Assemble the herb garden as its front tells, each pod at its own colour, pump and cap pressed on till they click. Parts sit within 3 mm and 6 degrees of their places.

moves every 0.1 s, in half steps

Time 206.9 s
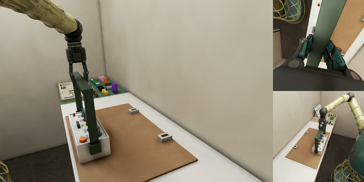C517 R431546458500600501591499541043e416465341

R500516500
R498510499
R497506501
hold
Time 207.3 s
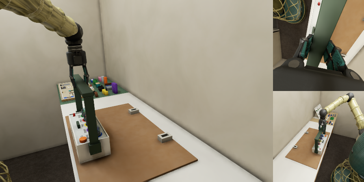C517 R431549458500600501591499541043e417466341

hold
hold
hold
R500512500
R500526500e510514501
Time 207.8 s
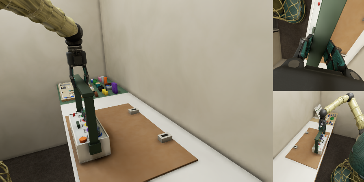C517 R431550458500600501591499541043e417466342

R500530500
R499526502
R497518501
R497512501
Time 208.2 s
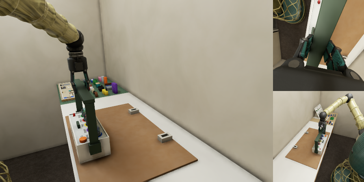C517 R431556458500600501591499541043e419468342

R498504499
R498502499500500500521
hold
hold
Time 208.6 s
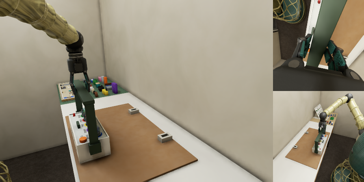C517 R431557458501600501591499541062e419469342

hold
R500500500
hold
hold
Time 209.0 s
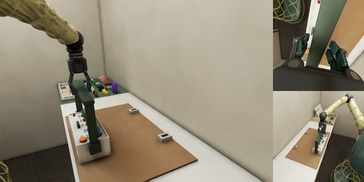C517 R431557458500600501591499541064e419469342

hold
hold
hold
hold
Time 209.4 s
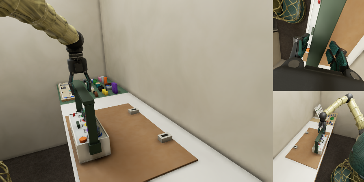C517 R431557458500600501591499541064e419469342

hold
hold
hold
hold
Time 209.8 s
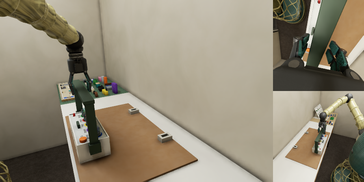C517 R431557458500600501591499541064e419469342

hold
hold
hold
R499478502
R499452502500500500536
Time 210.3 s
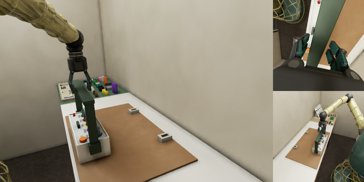C517 R431554458500600501591499541065e419468342

R503426503e484484491
R511414506e485482495
R529422514e491482508
R545442523
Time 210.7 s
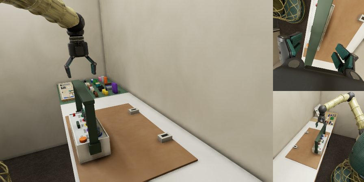C517 R435537460500600501591499541100e416464342

R548468526
R539488521
R522498509
hold
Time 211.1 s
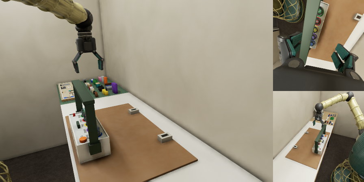C517 R442535463500600501591500541100e417463347

hold
hold
hold
hold
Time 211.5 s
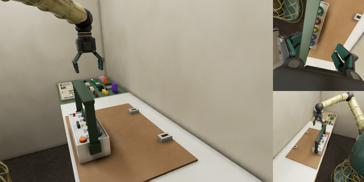C517 R442535463500600501591499541100e417463346

hold
hold
R499498502
hold
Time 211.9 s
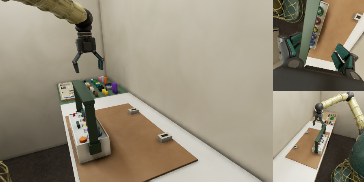C517 R442535463500600501591499541100e417463347

hold
hold
hold
hold
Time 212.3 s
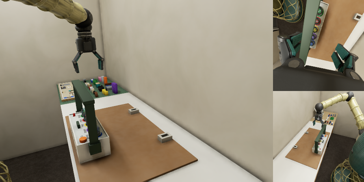C517 R442535463500600501591499541100e417463347

done
